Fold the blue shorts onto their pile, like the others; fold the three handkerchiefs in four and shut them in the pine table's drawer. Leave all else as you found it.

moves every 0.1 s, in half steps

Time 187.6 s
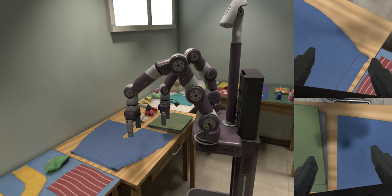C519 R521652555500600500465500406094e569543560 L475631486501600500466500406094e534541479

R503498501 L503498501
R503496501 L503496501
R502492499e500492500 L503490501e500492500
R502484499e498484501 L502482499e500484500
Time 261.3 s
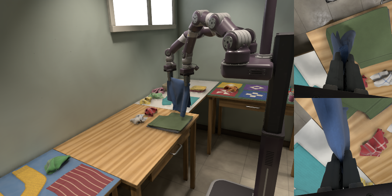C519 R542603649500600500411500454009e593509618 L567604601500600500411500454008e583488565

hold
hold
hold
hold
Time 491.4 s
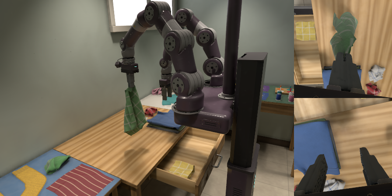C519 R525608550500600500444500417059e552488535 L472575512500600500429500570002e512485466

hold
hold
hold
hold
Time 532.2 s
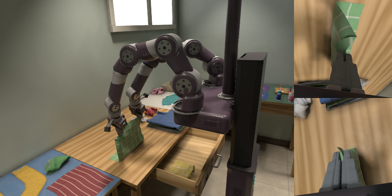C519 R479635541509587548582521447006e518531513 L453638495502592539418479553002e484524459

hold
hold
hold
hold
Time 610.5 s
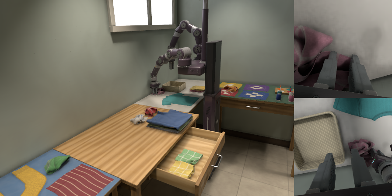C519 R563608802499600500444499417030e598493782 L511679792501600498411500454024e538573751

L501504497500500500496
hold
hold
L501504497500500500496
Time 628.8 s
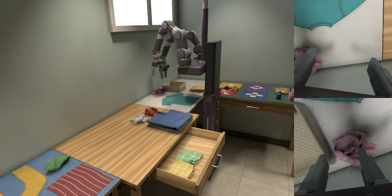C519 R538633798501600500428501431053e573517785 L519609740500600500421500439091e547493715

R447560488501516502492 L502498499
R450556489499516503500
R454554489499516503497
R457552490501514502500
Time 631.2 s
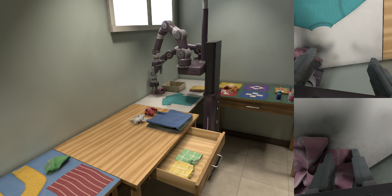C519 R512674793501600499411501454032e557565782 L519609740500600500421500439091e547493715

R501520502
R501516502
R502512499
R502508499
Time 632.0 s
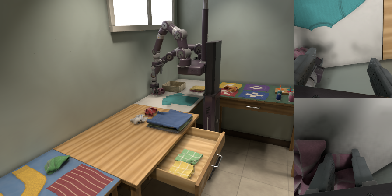C519 R512679794501600499411500454032e558570782 L519609740500600500421500439091e547493715

hold
hold
hold
R503502501500500500495
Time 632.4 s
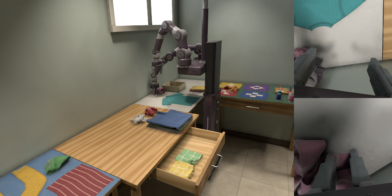C519 R512679794501600499411500454022e558570782 L519609740500600500421500439091e547493715

hold
R503502501500500500495
hold
R503502501500500500495
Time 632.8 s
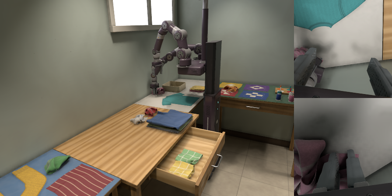C519 R512679794500600499411500454013e558570782 L519609740500600500421500439091e547493715

hold
hold
R502502499500500500487
hold
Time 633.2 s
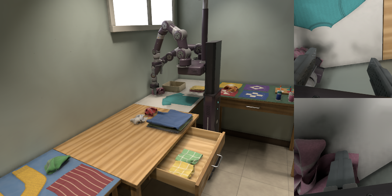C519 R512679794501600499411500454000e558570782 L519609740500600500421500439091e547493715

R502498499500500500507
R502498499
hold
hold
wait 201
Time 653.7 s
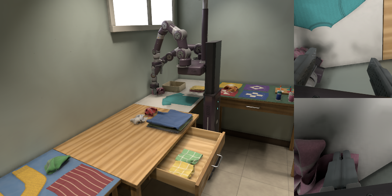C519 R512679794500600499411500454004e558570782 L519609740500600500421500439091e547493715

R502498499500500500495
hold
R503498501
hold
hold
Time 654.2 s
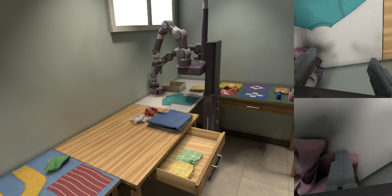C519 R512679794501600499411500454000e558570782 L519609740500600500421500439091e547493715

hold
R502494499 L502502481500498500495
R504490498500498500510 L501506462500494500487
R506482499500498500507 L502508441500490500500
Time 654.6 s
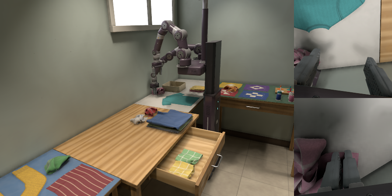C519 R512677794501600499412500453008e557569782 L519610735501600501423501436078e547492713

R507476501500496500500 L500512424500486500493
R509474500500496500505 L501514417498486501500
R511472499500496500507 L502514419498486501492
R513470500 L502516419498486501500
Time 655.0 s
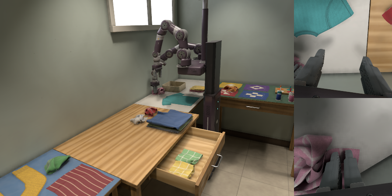C519 R514672794500600499413500451011e557562783 L519613717501600501430501429063e545492705

R516466501500496500503 L502516419498486501492
R518464500 L501516421498486501500
R518464500500498500503 L503516420498486501493
R519464502500496500500 L503518420498486501500
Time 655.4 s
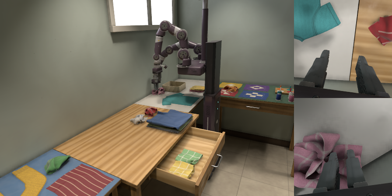C519 R517664794499600500414499449017e558552783 L519617700501600501438502422048e541493696

R521462503500496500503 L504518422498486501492
R523460502500496500500 L504518424496484502500
R523458502499496498500 L504518424496484502494
R526456503501492497500 L504518424497486499500
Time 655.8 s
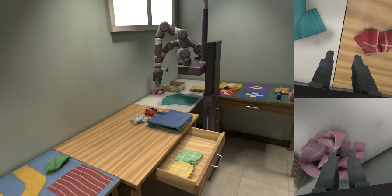C519 R521656794499600500416499445020e560542783 L519622684500600501447501415034e537496686

R529454504502486499503 L504518424497488499495
R531452504500484500500 L504520424498488501500
R537450506499484498500 L505522426498486501494
R542446508499484498500 L506520428498486501500
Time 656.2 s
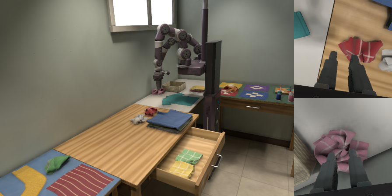C519 R528645795499600500423500436023e565530784 L520626668501600501456502410023e535500674

R549444509499484498504 L506522428498488501494
R552440510500484500500 L506522428498488501500
R556438510499484498500 L507524429497486499495
R559436511499484498500 L507524429496486500500
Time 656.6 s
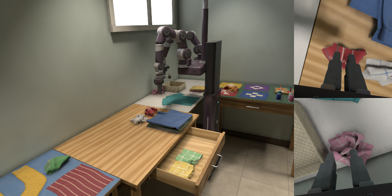C519 R538634797499600500431499428027e573516785 L520631654501600502463502407012e534506662

R563434513501484497503 L508524431498488501496
R565432514501484497500 L508522431498488501500
R567432513499484498500 L506522432498486501500
R563436513499486498500 L508522440498488501500
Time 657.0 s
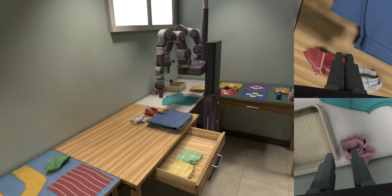C519 R553617800499600500441499419030e586502784 L522637638500600502474502403006e535511650

R555444513499488498500 L508520449497490499494
R543456510499490498500 L505514462497492499500
R530470507501494497503 L503508474
R516484505 L503504487498498501500
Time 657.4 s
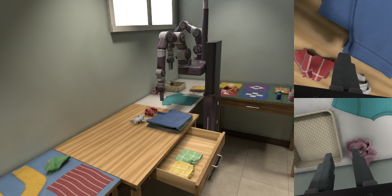C519 R561609801499600500446500416033e596494783 L523640630501600501478501402000e535516644

R506494504
hold
hold
hold
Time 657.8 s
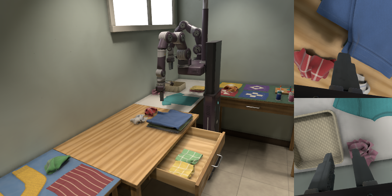C519 R561609801500600500446500416033e596494782 L523640630500600500478500402000e536516644

hold
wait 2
R503500505 L502498504
hold
hold
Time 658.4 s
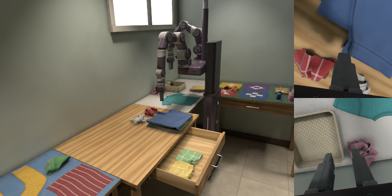C519 R561609802500600500446500416033e596494783 L523640631500600500479500402000e535516644

hold
L494508492500502500500
L486522485500506500500
L479536477500510500500
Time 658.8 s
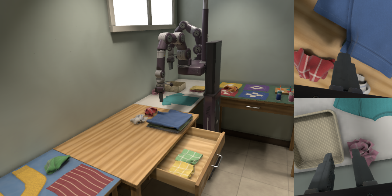C519 R561609802500600500446500416033e596494783 L521643629500600500477501403000e534519643

L474542470500512500500
L475544472498512501500
L480542479498512501500
L487538484499512503500
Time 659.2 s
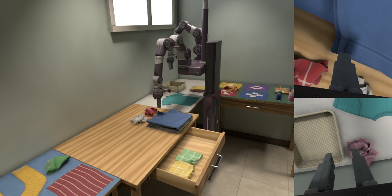C519 R561609802500600500446500416033e596494783 L516652623501600501469501405000e530529639

L493536490499512503500
L498536496498508501500
L501534502
L502530504
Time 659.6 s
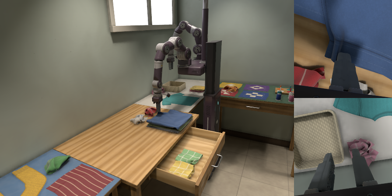C519 R561609802500600500446500416033e596494783 L514660622501600500462501407000e528537637

L504526503
L504516504
L506510508
L508506512
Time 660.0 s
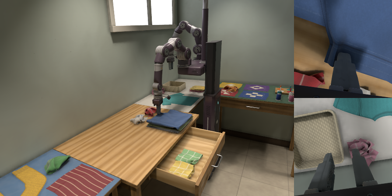C519 R561609802500600500446500416033e596494783 L515666623500600500462500407000e528541636

L511504513
L512502514
L512500514
L509498513
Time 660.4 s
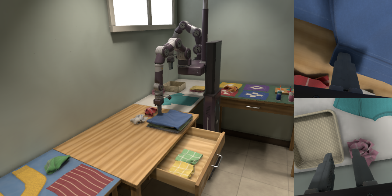C519 R561609802500600500446500416033e596494783 L517667625500600500462500407000e528541637

L507498510
hold
hold
hold
L501492502
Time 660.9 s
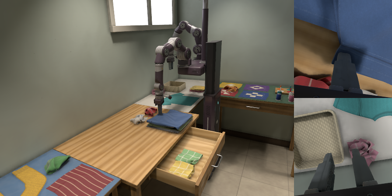C519 R561609802500600500446500416033e596494783 L517667627500600500462500407000e528541637

L501484502
L504476503
L504468503
L504464504
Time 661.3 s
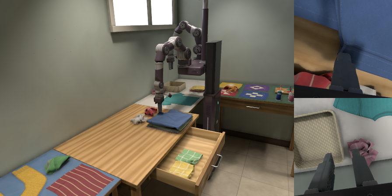C519 R561609802500600500446500416033e596494783 L518662627500600500462500407000e528537638

L504460507500502500511
L504458512502504499500
L503458514502508499520
L501456520500508500500
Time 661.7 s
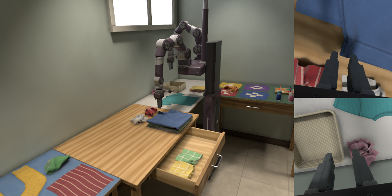C519 R561609802500600500446500416033e596494783 L518653629500600500459500409020e530528641

L499454530500508500510
L496452538500510500500
L495448543500510500509
L493446548502508499500
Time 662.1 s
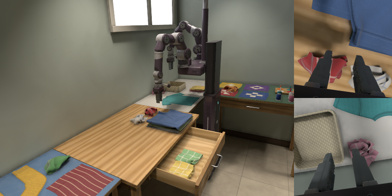C519 R561609802500600500446500416033e596494783 L517643636500600499453500412039e530518648

L492446551502508499508
L492450551502508499500
L495456547502506499503
L496466538501506502500
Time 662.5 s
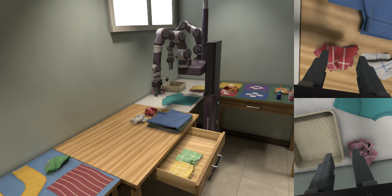C519 R561609802500600500446500416033e596494783 L515633646501600500449500414050e532508658

L497474526501504502500
L498486514
hold
hold
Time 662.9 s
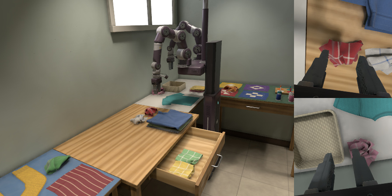C519 R561609802500600500446500416033e596494783 L514629651500600500447500415050e533505661

L502498499
hold
hold
R488516499500500500503
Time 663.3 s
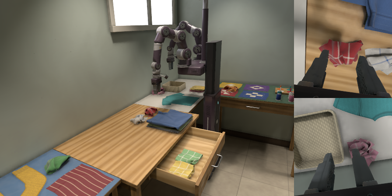C519 R561609802500600500446500416033e596494783 L514629650500600500447500415050e533505661

R468536498500500500512
R448556499
R436568496498500501508
R433574496499500503500
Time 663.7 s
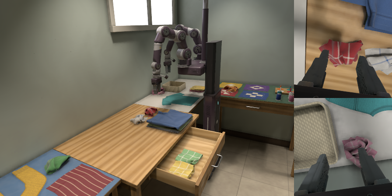C519 R551620801501600500446500416053e584504786 L514629650500600500447500415050e533505661

R437572496501500502509
R445568496
R450566498500500504508
R457566499
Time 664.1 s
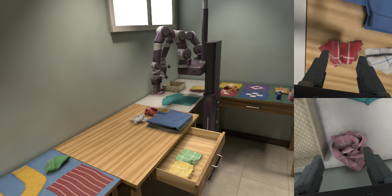C519 R538636801501600500446500416070e572519787 L514629650500600500447500415050e533505661

R462562499501498502506
R470558499
R480558501
R485556501
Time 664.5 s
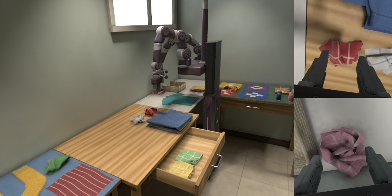C519 R531650800501600500447500415076e565533788 L514629650500600500447500415050e533505661

R487554502
R489552501
R490550503
R492548502
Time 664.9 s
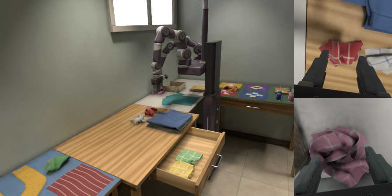C519 R528661801501600500447500415076e562544788 L514629650500600500447500415050e533505661

R494546501
R494544501
R496540502
R498536501
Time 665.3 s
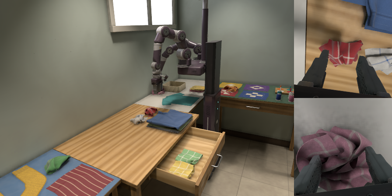C519 R526672801501600500447500415076e561555788 L514629650500600500447500415050e533505661

R500530500
R503520501
R501512502
hold
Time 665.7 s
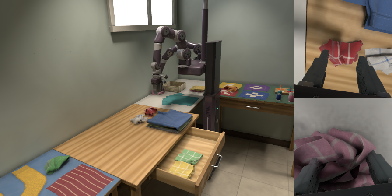C519 R526677801500600500447500415076e561560788 L514629650500600500447500415050e533505661

hold
hold
hold
R503500501500500500484
hold
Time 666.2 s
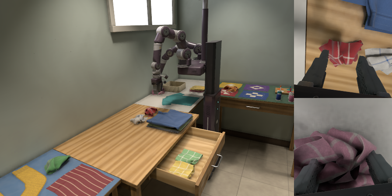C519 R526677801500600500447500415074e561560788 L514629650500600500447500415050e533505661

hold
hold
R502498499499500503485
hold
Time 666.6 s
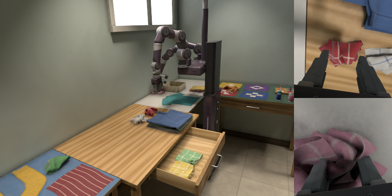C519 R526677801500600500447500415047e561560788 L514629650500600500447500415050e533505661

R503498501500500500500
hold
R503498501500500500485
hold
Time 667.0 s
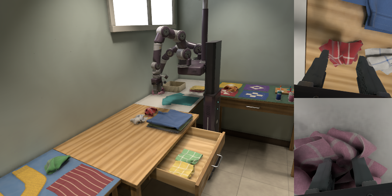C519 R526677801500600500447500415030e561560789 L514629650500600500447500415050e533505661

hold
hold
R502498499500500500485
hold
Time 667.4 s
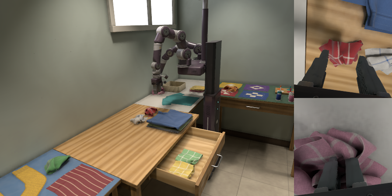C519 R526677801500600500447500415015e561560788 L514629650500600500447500415050e533505661

hold
hold
R503498501500500500485
hold
